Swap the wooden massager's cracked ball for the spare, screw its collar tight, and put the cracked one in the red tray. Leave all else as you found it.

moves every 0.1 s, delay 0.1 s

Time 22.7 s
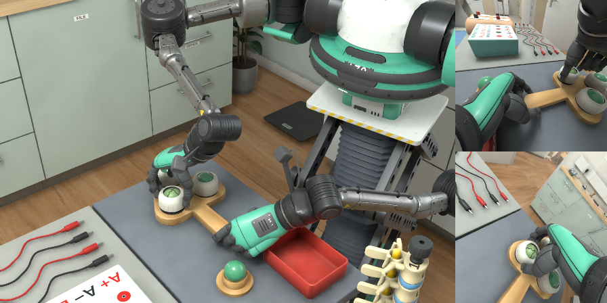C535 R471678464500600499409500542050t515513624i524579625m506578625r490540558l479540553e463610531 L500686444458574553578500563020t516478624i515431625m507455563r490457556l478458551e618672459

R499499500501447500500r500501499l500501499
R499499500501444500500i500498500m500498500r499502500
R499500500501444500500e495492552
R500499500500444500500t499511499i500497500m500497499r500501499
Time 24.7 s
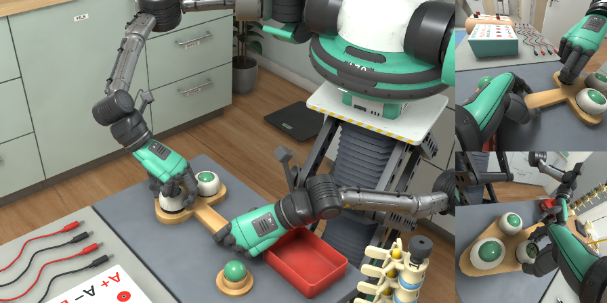C535 R471678464500600500599500485050t512515624i524580625m506579625r490543556l478542551e461608540 L500686444458574552578500562020t515478624i515431625m507455563r490457556l478458551e618672459

R500500501501444500500t501510499i499495500m500494499
R500499501501444501500t502510499
R500499501500450501500t501505500i500498500m500497500e512497467
R499500501500460501500t499500500i501500500m500501500
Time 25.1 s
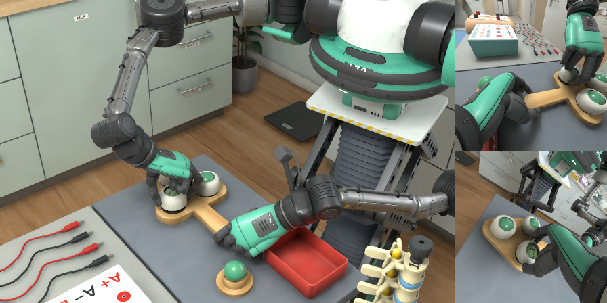C535 R471678464500600500581500558050t513514624i524580625m506579625r490543556l478542551e465608523 L500686444458574553578500562020t515478624i515431625m507455563r490457556l478458551e618672459

R499500501500473501500t499499500i501501500
Rt500499500i500502500m500502500
R500499500501503500500t500498500i500503500m500502500
R500500499500518500500t500498500i500503500m500503500
